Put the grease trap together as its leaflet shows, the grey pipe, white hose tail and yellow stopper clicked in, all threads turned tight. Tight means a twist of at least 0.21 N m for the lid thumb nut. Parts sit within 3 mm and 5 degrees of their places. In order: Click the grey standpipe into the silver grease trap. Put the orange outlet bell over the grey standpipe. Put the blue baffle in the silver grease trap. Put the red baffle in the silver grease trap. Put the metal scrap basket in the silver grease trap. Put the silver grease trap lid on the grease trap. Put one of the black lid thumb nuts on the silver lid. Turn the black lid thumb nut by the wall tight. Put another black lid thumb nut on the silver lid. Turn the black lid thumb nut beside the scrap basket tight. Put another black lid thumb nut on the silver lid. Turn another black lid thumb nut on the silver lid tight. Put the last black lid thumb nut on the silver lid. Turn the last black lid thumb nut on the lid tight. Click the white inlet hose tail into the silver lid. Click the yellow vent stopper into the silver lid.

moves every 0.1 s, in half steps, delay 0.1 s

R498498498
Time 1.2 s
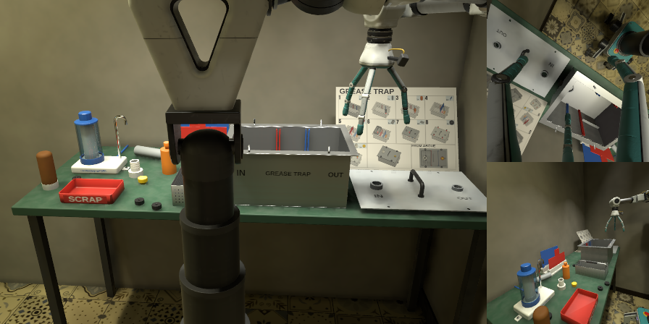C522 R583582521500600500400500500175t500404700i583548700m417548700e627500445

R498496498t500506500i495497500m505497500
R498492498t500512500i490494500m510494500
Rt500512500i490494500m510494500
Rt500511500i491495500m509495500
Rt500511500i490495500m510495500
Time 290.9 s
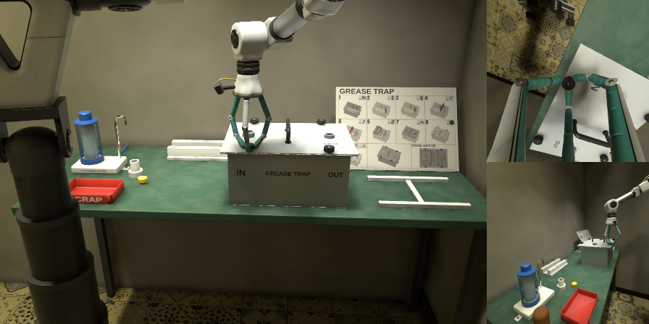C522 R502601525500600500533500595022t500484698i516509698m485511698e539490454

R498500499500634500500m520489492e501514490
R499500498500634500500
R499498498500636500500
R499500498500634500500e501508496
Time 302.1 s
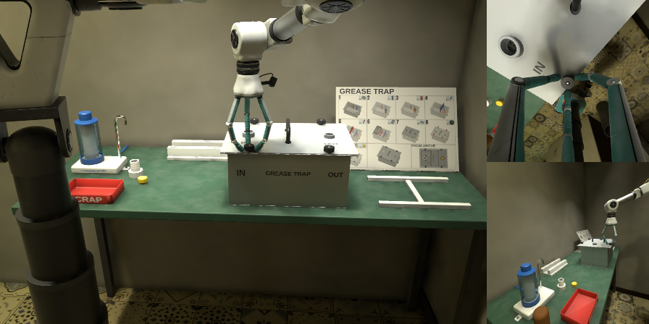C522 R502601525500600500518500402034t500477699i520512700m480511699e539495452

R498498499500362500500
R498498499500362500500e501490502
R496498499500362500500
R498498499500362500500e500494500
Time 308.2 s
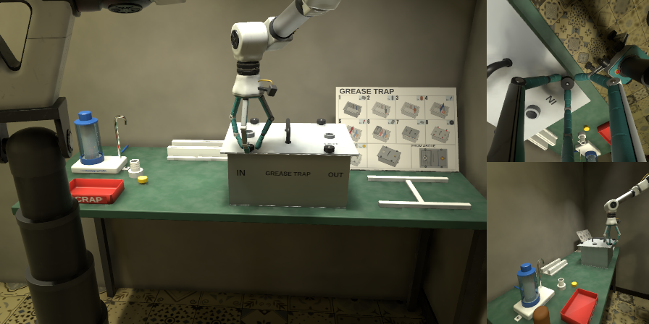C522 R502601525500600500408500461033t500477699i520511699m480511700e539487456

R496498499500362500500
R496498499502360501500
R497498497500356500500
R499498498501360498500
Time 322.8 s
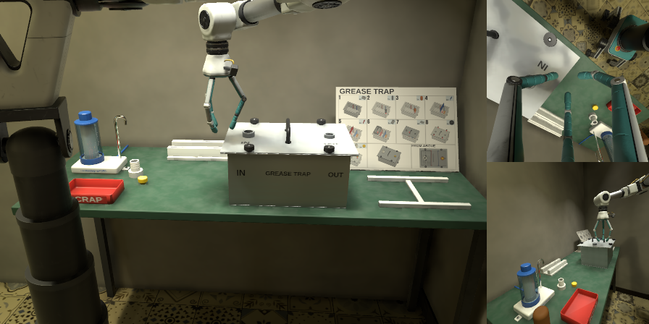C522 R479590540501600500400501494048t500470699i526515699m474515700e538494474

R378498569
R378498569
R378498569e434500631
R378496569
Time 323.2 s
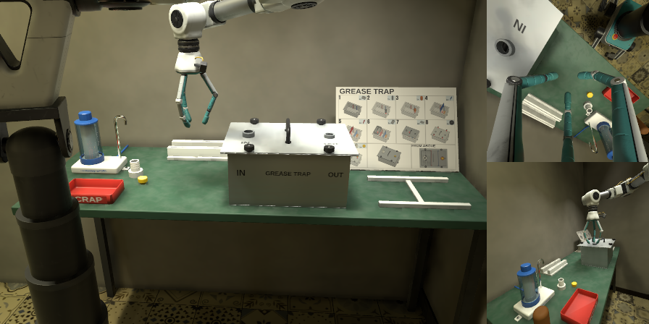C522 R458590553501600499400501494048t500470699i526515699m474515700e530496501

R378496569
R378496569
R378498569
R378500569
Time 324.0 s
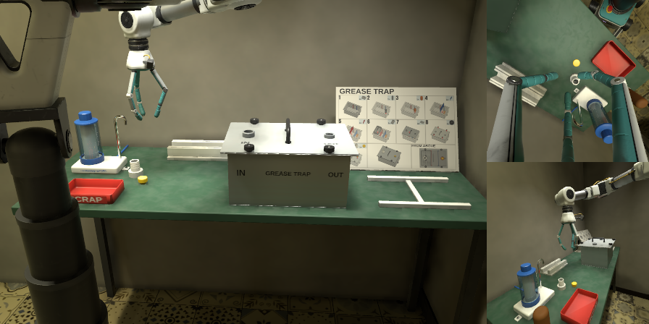C522 R417593578501600499400501494048t500470699i526515699m474515700e497498540

R423588543
R443604532
R463612519
R478608510
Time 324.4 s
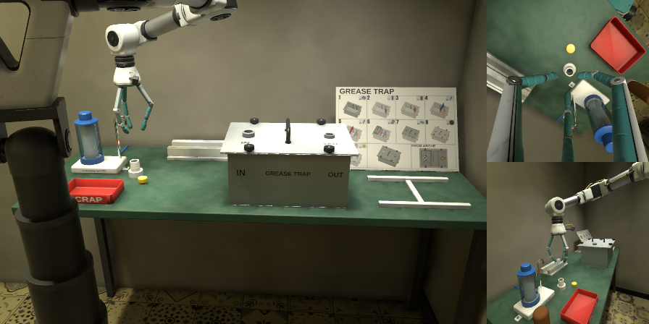C522 R404609586501600499400501494048t500470699i526515699m474515700e480505548

R491590504
R496566501
R498536499
R499516498
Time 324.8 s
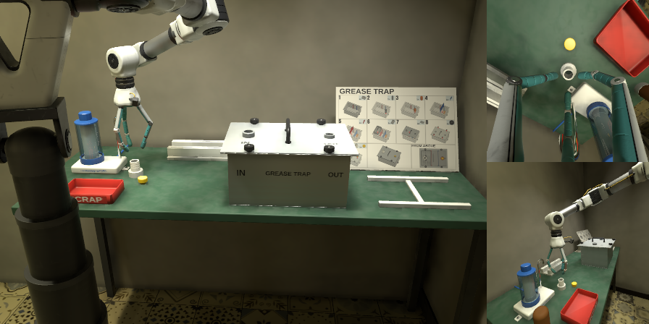C522 R403624587501600499400500494048t500470699i526515699m474515700e474514549

hold
hold
hold
hold
hold
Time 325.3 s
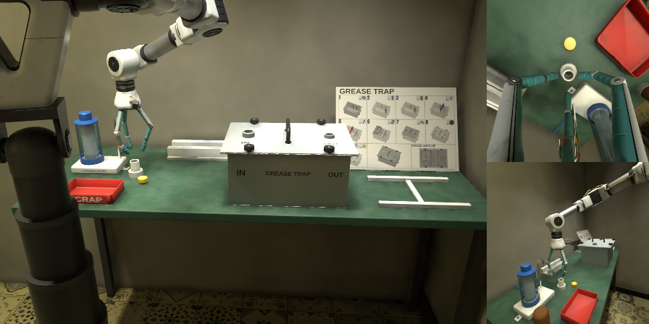C522 R403625587500600500400500494048t500470699i526515699m474515700e474515548

hold
R499496496
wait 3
R499514498
R497530497
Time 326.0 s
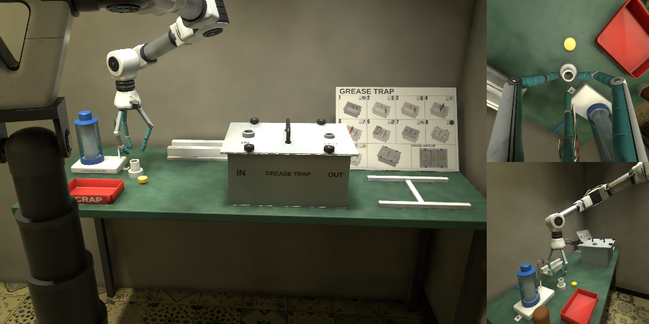C522 R403625587500600500400500494048t500470699i526515699m474515700e474515548

R497544495
R497548497
R499548498
R499548496
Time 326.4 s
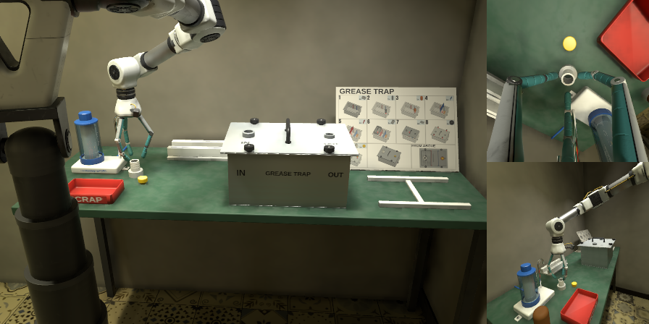C522 R403633587500600500400500494048t500470699i526515699m474515700e472519548

R499542498
R499538498
R501524498
R499510498
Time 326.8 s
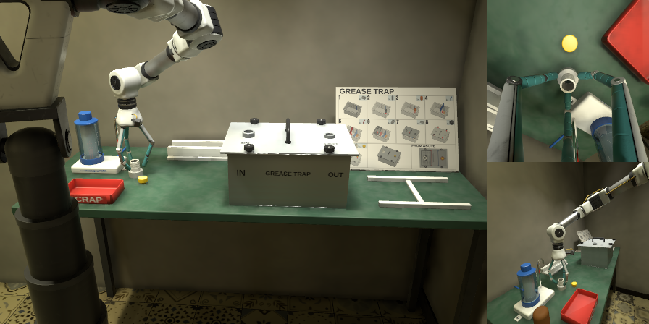C522 R403640587500600500400500494048t500470699i526515699m474515700e469523547

hold
Rt500502500i498499500m503499500
Rt500508500i493496500m507496500
Rt500512500i490494500m510494500
Rt500512500i490494500m510494500
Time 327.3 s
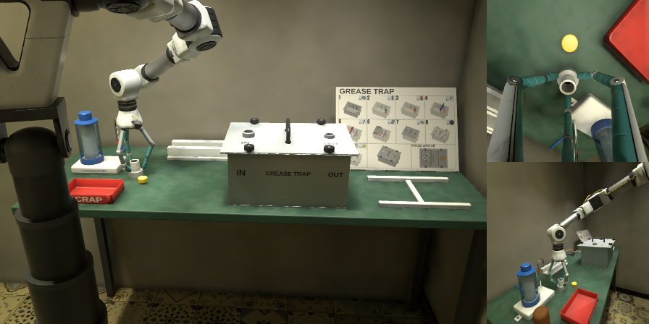C522 R402641587500600500400500494041t500473699i523514699m477514700e469524547

Rt500502499i497498499m503498499
Rt500510496i486492494m515491494
Rt500521492i474484488m527484488
Rt500526490i468481485m533481484
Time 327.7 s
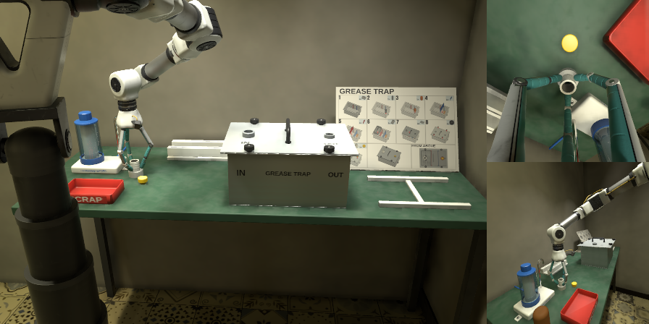C522 R402641587500600500400500494027t500480699i517510699m482510699e469524547

hold
hold
R499480498m533481484
R499460498
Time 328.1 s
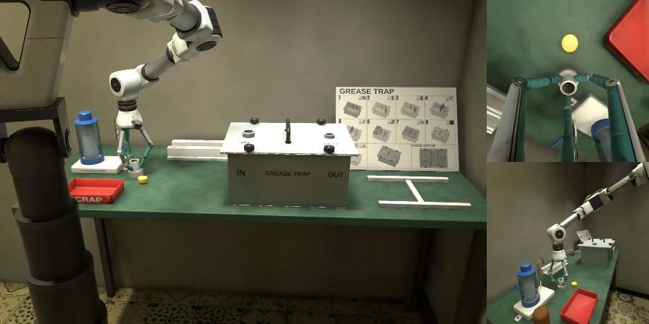C522 R403641587500600500400500494025t500482698i516510698m483510699e469524547

R498430499e521460506
R499410498e525448507
R499388498
R501374496
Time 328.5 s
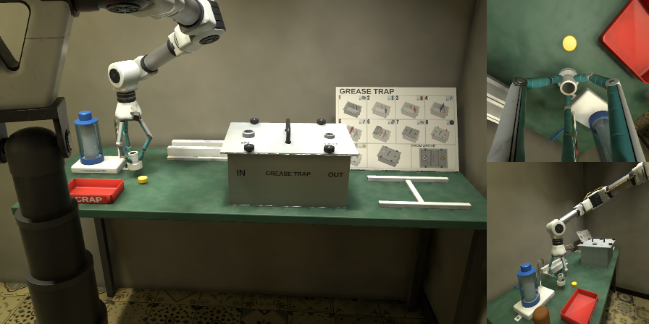C522 R402632587500600500400500494025t500482698i516510698m483510699e472518548

R508366494
R519366491
R544378485
R569394478
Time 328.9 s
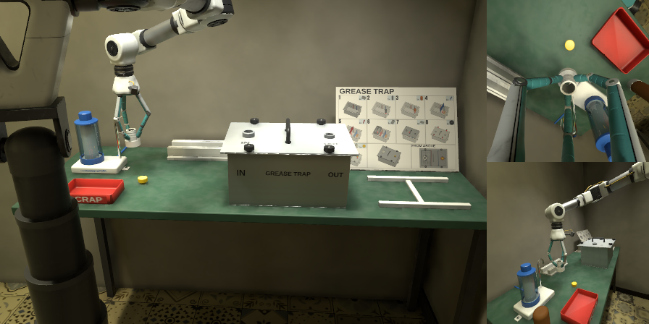C522 R405608586500600501400500494025t500482698i516510698m483510699e481505547

R594420469
R612444465e606464443
R624466460
R627476461
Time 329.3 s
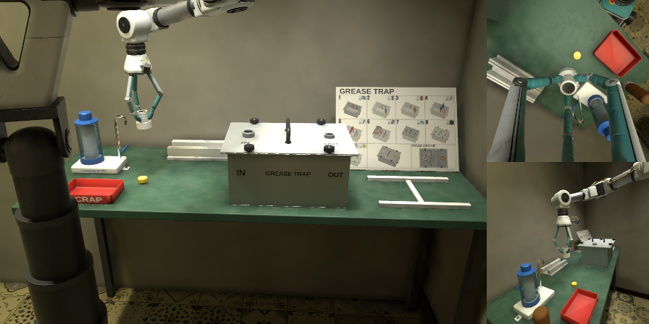C522 R418595582500600501400500494025t500482698i516510698m483510699e494499541

R628480460
R626482459
R626482459t500523492i469480485
R626482461
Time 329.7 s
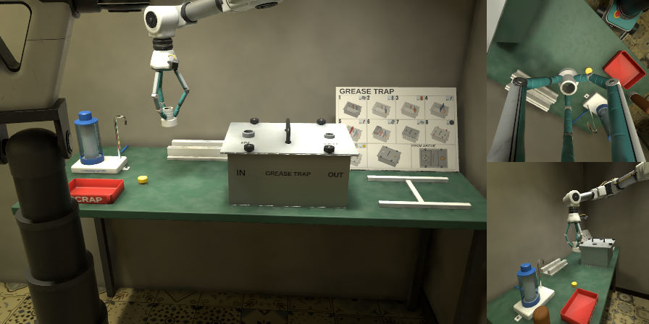C522 R441592575500600500400500494025t500482698i516510698m483510699e512497527

R627480462e577488397
R627480462
R628480460
R628484460
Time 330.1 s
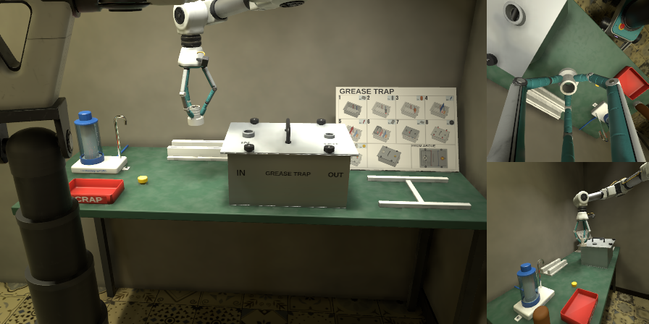C522 R463589569500600500400500494025t500482698i516510698m483510699e526495509

R628482460
R626482461
R619482463
R605488466
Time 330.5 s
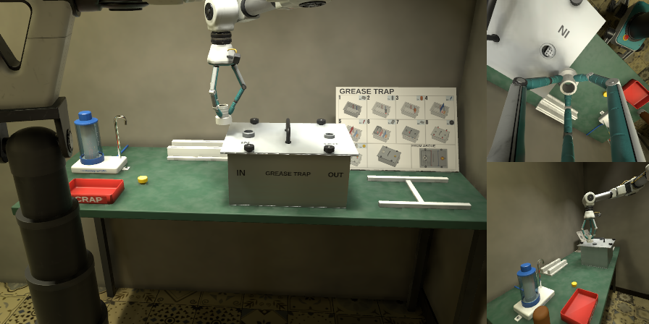C522 R485586562500600500400500494025t500482698i516510698m483510699e534495490

R578502474
R546516484
R519518493
hold
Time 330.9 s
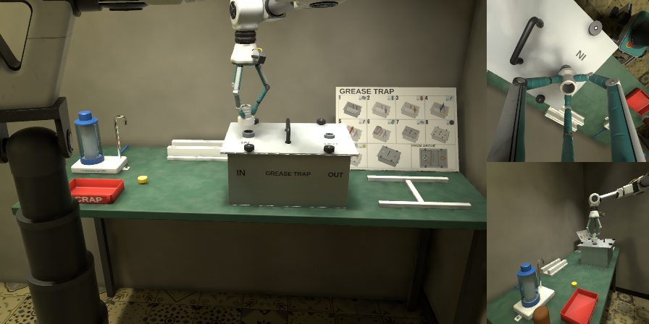C522 R501587557500600500400500494025t500482698i516510698m483510699e537494478

hold
hold
R499506498501500502500t500526490i464479482m537479481
R501516498503500505500t500528489i462477480m540478479
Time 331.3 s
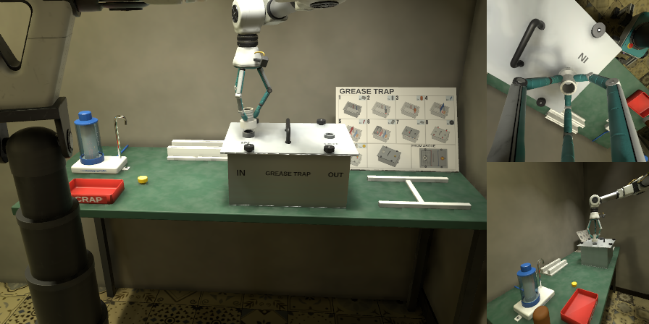C522 R501588557500600500400500494025t500482698i516510698m483510699e537494478

R503524497t500529489i461477479m541477478
R501524496501500504500
R499524498
R496522499
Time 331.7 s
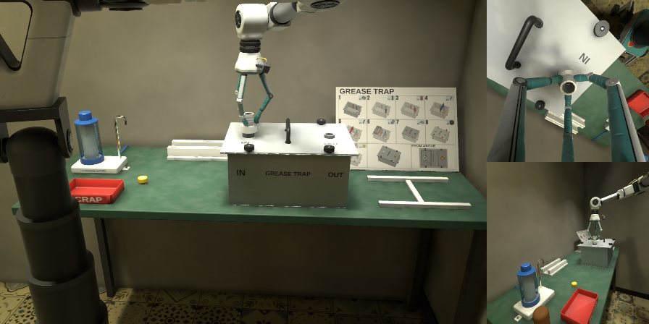C522 R502592557497600501400497494024t500482698i516510698m484510699e538494477

hold
R499504498
hold
hold
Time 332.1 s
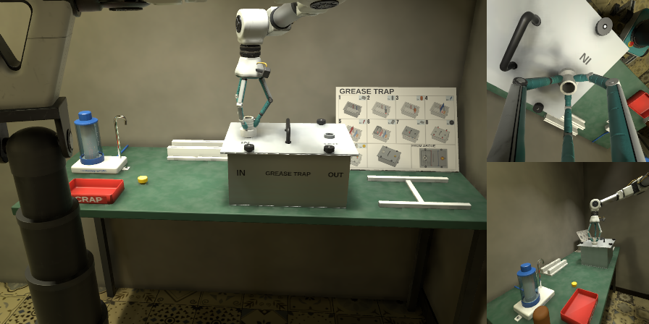C522 R502595557497600501400497494024t500482698i516510698m484510699e537495479

R499504498
R499512498
R497516497
R497520497
R499524498
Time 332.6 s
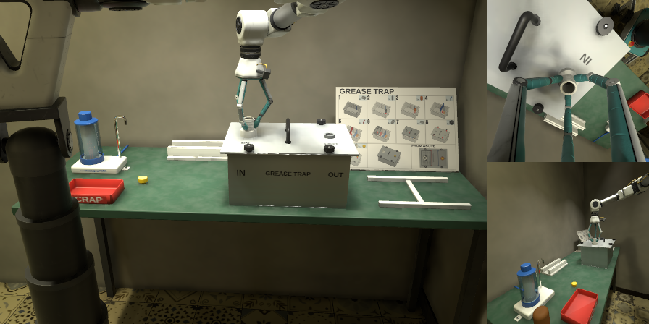C522 R502596557497600501400497494024t500482698i516510698m484510698e537494479

R499528498t500531487i461478480m539477479
R499528498
hold
hold
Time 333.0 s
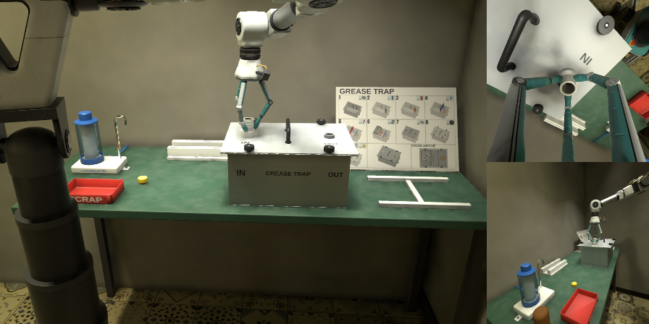C522 R501597557497600502400497494024t500482697i517509697m484509698e537495479

hold
R499512496
R499500496
R499490496
